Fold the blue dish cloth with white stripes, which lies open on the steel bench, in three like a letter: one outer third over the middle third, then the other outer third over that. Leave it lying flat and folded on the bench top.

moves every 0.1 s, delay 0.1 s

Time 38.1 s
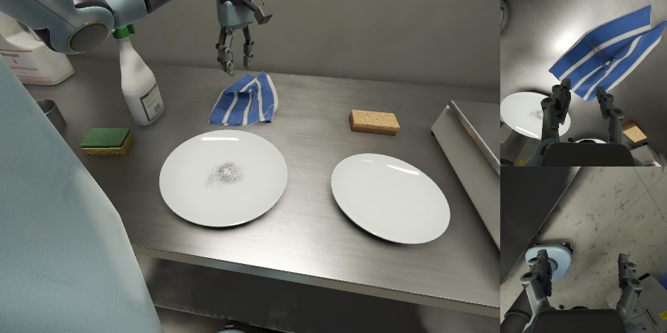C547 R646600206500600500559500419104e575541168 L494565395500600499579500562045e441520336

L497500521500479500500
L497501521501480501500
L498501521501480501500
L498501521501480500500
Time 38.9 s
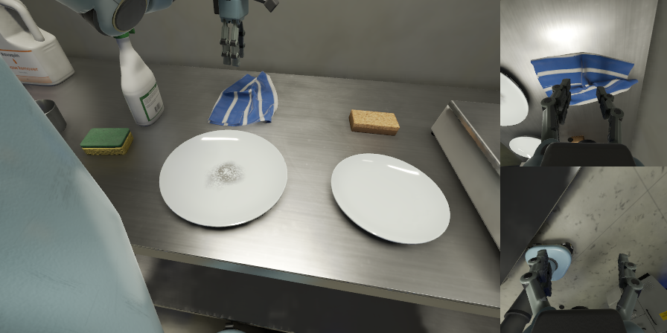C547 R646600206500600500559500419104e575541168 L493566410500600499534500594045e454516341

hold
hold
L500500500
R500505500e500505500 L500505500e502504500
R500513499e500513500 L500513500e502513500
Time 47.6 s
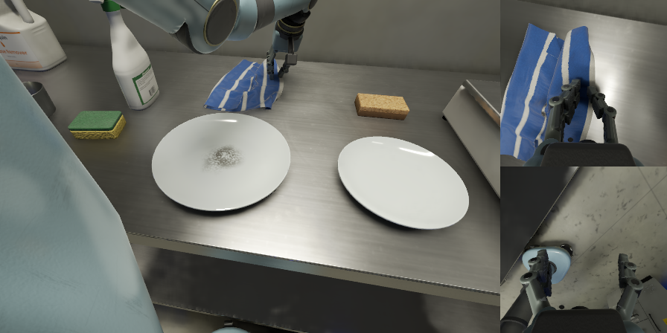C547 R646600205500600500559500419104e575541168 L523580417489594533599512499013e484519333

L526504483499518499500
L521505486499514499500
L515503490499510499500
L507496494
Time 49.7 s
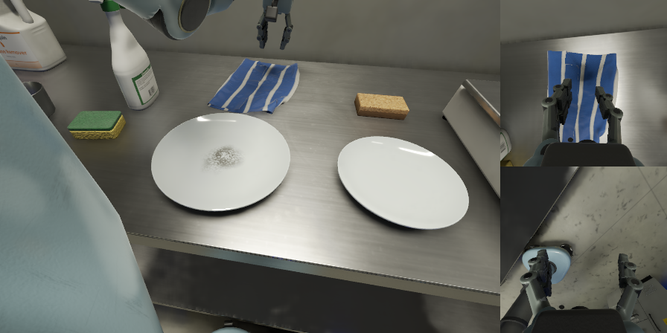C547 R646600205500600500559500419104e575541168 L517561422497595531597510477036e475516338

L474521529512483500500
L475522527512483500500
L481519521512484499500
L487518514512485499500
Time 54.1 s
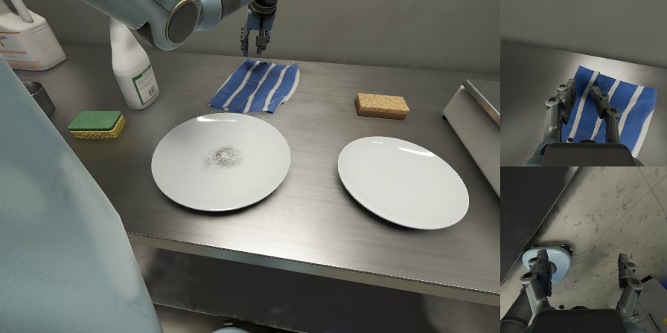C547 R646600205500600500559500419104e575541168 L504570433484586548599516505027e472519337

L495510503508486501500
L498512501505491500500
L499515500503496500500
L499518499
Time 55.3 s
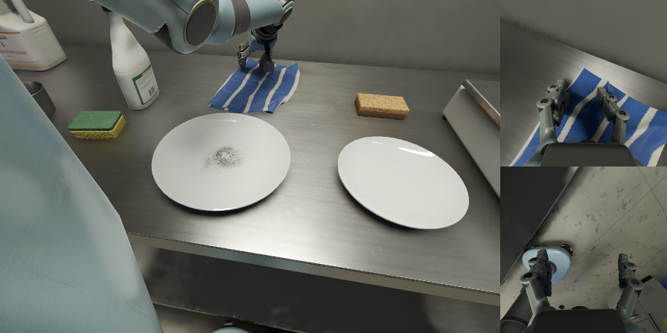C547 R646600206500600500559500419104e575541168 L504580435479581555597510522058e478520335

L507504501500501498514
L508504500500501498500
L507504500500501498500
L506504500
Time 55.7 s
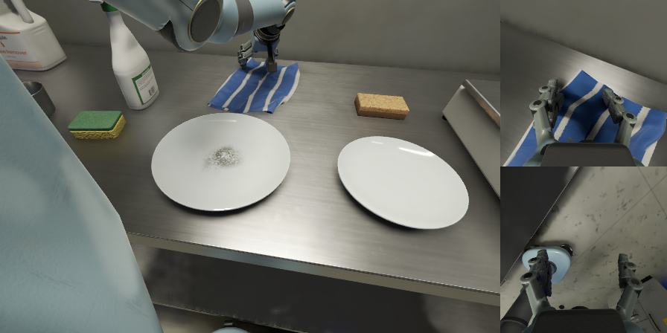C547 R646600206500600500559500419104e575541168 L507581436482581556598507521081e479518335

L504503500499501499500
L503495499
L501486499499501499490
L501480499496507500490
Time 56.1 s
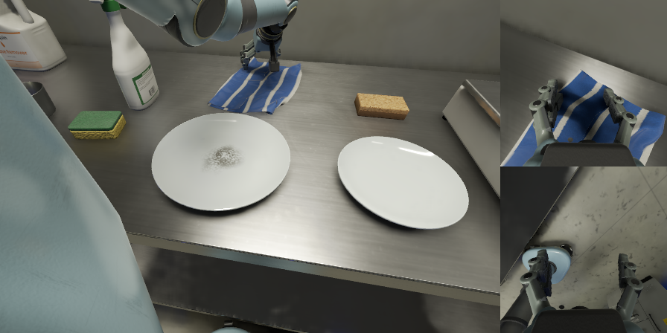C547 R646600205500600500559500419104e575541168 L509580436483582555598507520082e480518336

L501478497493513502490
L504477493490517502487
L506475488489517502485
L508475483489517503500
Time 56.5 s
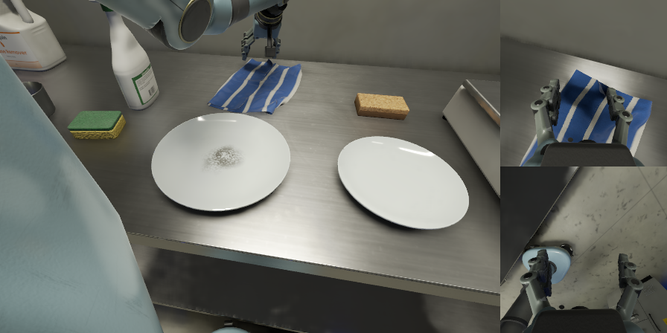C547 R646600205500600500559500419104e575541168 L510572434490586550599509505073e475519337

L508477480490518503500
L508484481490518502500
L506490485490516502500
L504496491493511502500
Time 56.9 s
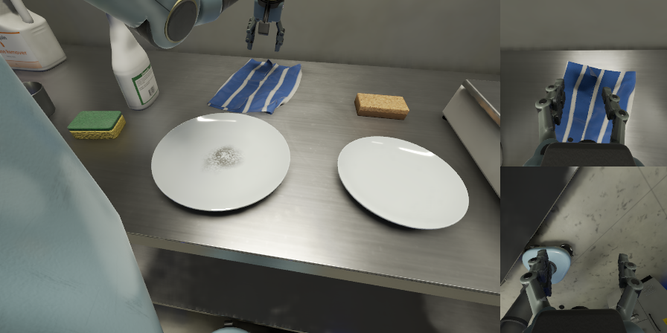C547 R646600206500600500559500419104e575541168 L513563427497592540597512479063e471518338

hold
L500499499499501500500
hold
hold
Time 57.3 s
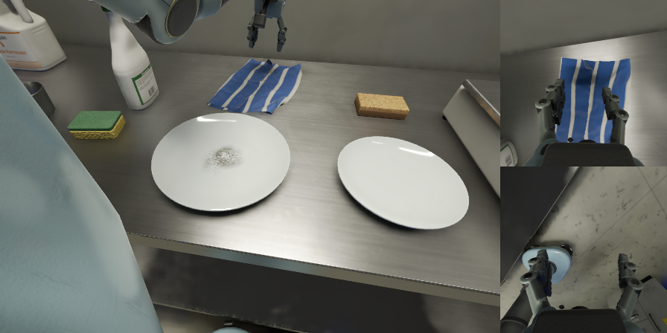C547 R646600205500600500559500419104e575541168 L514562425499594534594512469063e471517338

L498506504506500496466
L497512508511501492460
L496519510515502489460
L497520513515502488460
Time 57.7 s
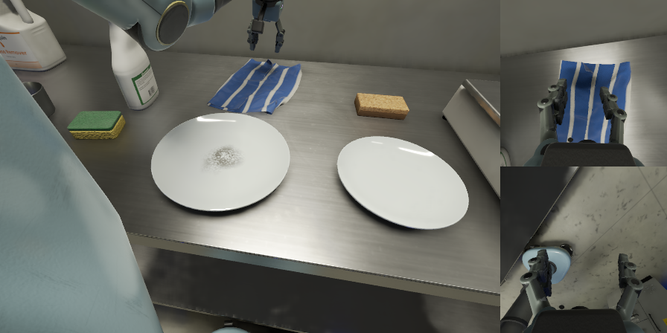C547 R646600205500600500559500419104e575541168 L513565426504591541595509470051e467520337

L499522513515502489462
L501519513515502489500
L505515514510502493500
L509511515
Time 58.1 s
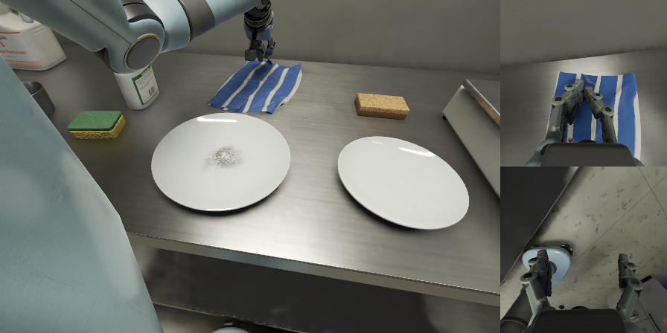C547 R646600205500600500559500419104e575541168 L513573432518580558595501468000e457526333

L514507516
L514507514
L513505512
L511504511
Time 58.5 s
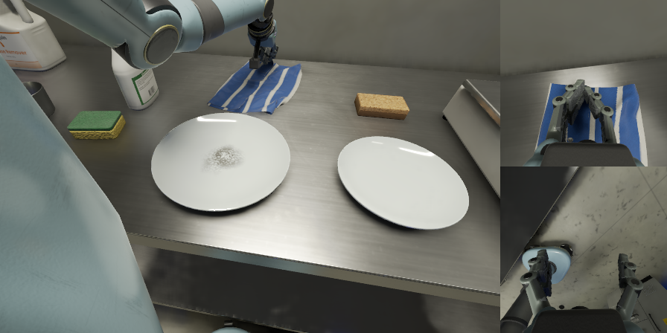C547 R646600205500600500559500419104e575541168 L517577438521577560594500467000e466524334

L509505508
L507505506501500500500
L505504502
L502503500
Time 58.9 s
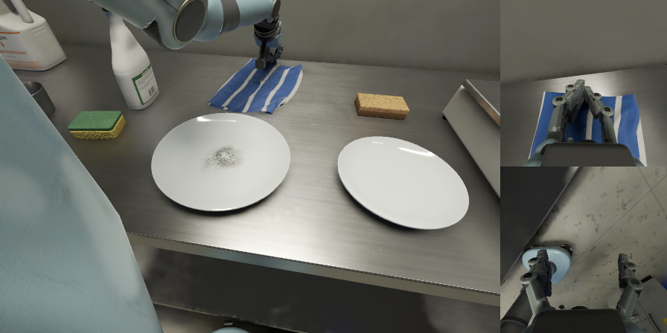C547 R646600206500600500559500419104e575541168 L521578442521577561594500467000e474518337

L501495499
L500486498499500500511
L499477494496500501500
L497473486492500502522
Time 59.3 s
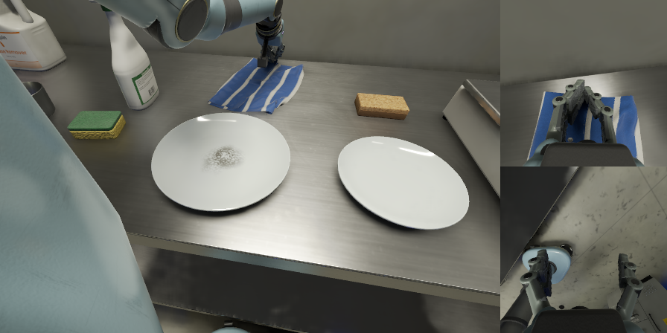C547 R646600205500600500559500419104e575541168 L522576441521577561594500467000e474519337

L497473470489500504500
L495477456486500505512
L494483446484500505500
L493489443483500505516
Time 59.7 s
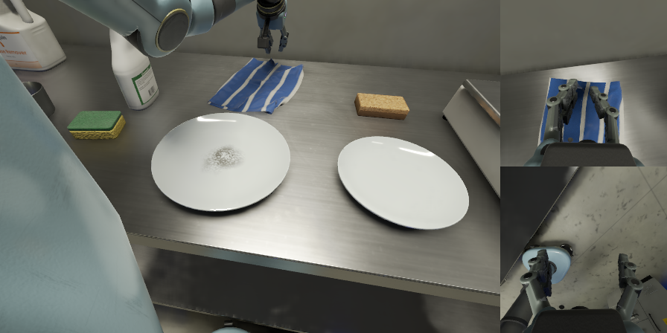C547 R646600205500600500559500419104e575541168 L521566431517585550594500467028e467522336

L494495442483500506500
L494498441483500506509
L494499441483500506500
L494501440483500506500
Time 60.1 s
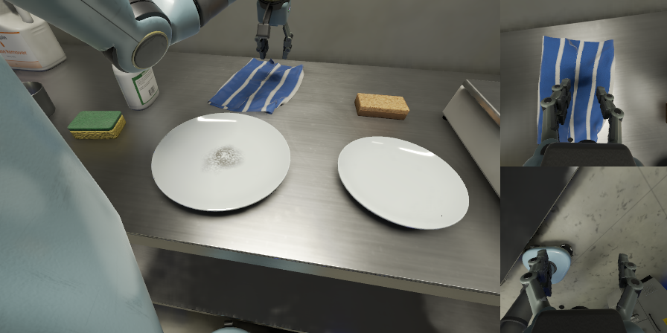C547 R646600205500600500559500419104e575541168 L519563409510595531595500467048e460526333

L494503440483500505500
L494506442483500505500
L494508453486500505500
L496509466489500504500
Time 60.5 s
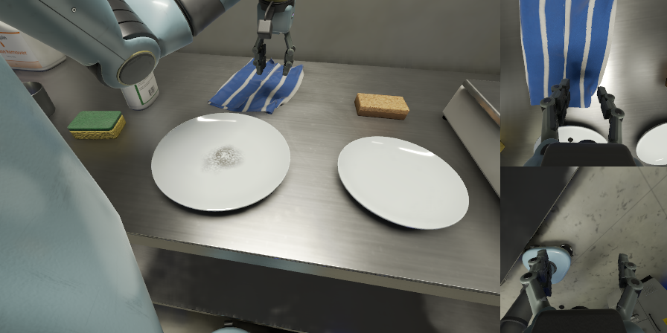C547 R646600206500600500559500419104e575541168 L516564385504599510595500467048e456530329

L498506481
hold
hold
L500500500499500500500
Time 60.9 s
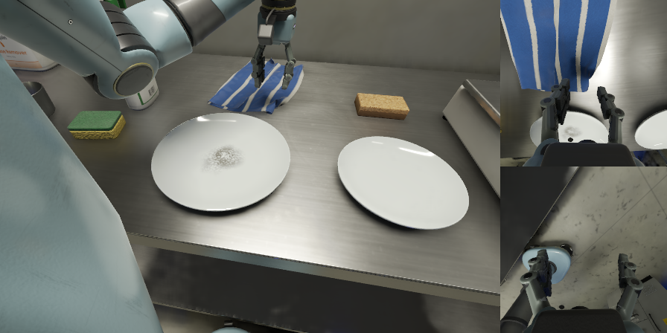C547 R646600205500600500559500419104e575541168 L515567376500600501595500467048e456532327

hold
hold
L502516491500500500492
L505532485
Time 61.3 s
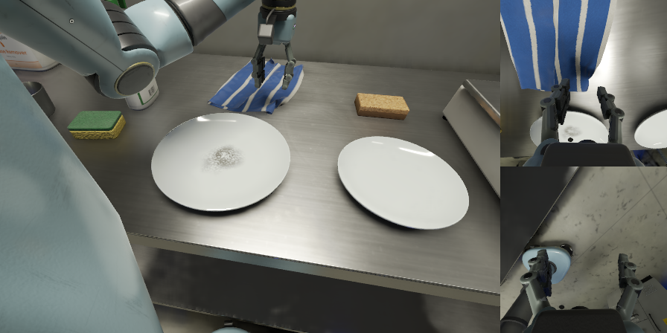C547 R646600205500600500559500419104e575541168 L516567376500600500595500467048e456532327

L504537486
L502529494
L500521499
L499516500500500500490
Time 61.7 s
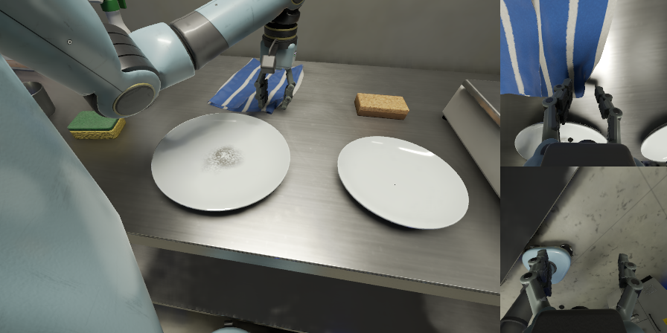C547 R646600205500600500559500419104e575541168 L517579372500600500595500467040e457537321

L497508501
L496506501500500500484
L495506501
L495506501499500499485
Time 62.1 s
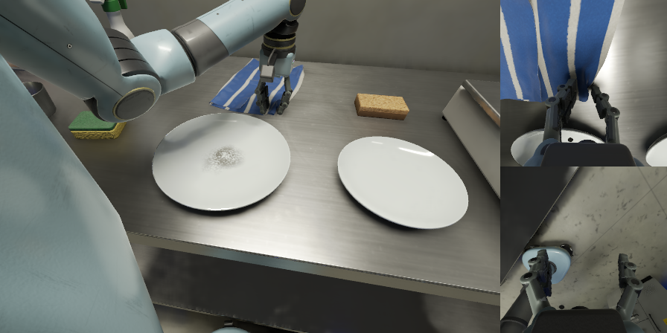C547 R646600206500600500559500419104e575541169 L516582373499600501595501467024e457537321

L494506501
L494505501499500499493
L494505501499500500494
L494505501
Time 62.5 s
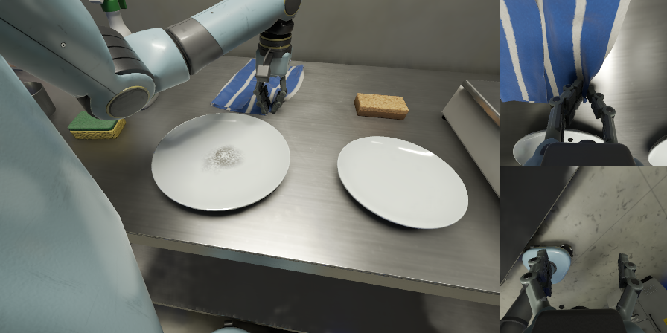C547 R646600206500600500559500419104e575541168 L515582374500600500595500467006e455537322

L495505501
L496505501
L497505501
L497505500500500500490
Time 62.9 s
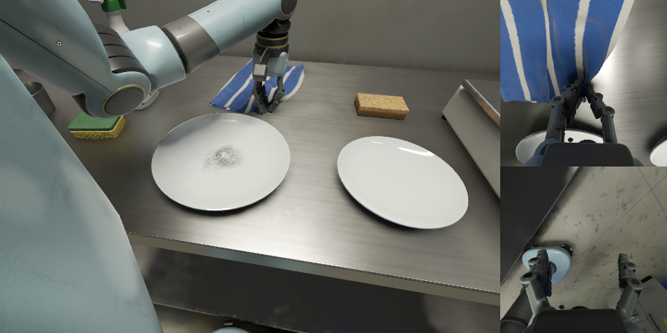C547 R646600206500600500559500419104e575541168 L513582374500600500595500467004e454536322

hold
L498505500
hold
L498499500
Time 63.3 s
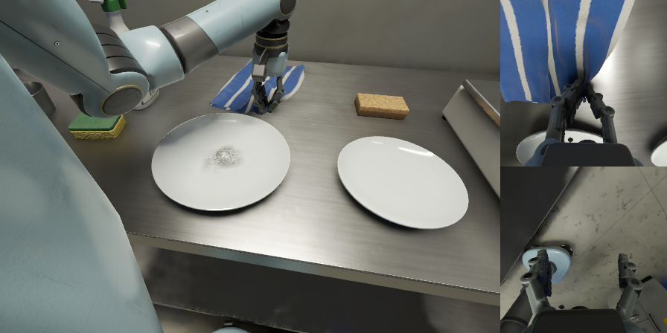C547 R646600206500600500559500419104e575541168 L513582374501600501594500467004e453536322

L497487501
L495475501499500499500
L492469501499500497500
L487472502498500494500
